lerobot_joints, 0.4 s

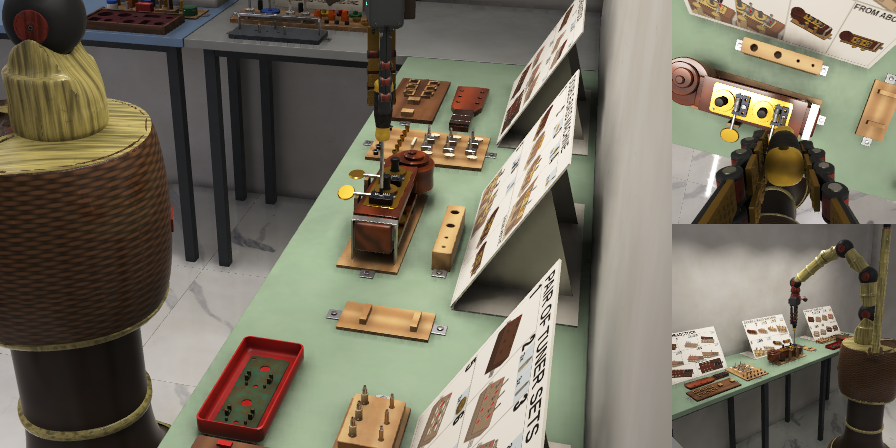R joints 15 6 29 93 -1 51 -8, 555 -138 276, 1 -1 -100, -11 -99 1, 31. Torso joints 264. Camera 243 -1487 779, 15 87 -47, 98 -17 0
{"j1.pos": 14.6, "j2.pos": 5.5, "j3.pos": 29.2, "j4.pos": 93.3, "j5.pos": -0.8, "j6.pos": 51.0, "j7.pos": -7.8, "grip.pos": 23, "t1.pos": 263.9}

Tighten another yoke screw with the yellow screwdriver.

{"j1.pos": 14.6, "j2.pos": 4.7, "j3.pos": 28.4, "j4.pos": 93.2, "j5.pos": -0.7, "j6.pos": 52.7, "j7.pos": -7.7, "grip.pos": 17, "t1.pos": 264.0}
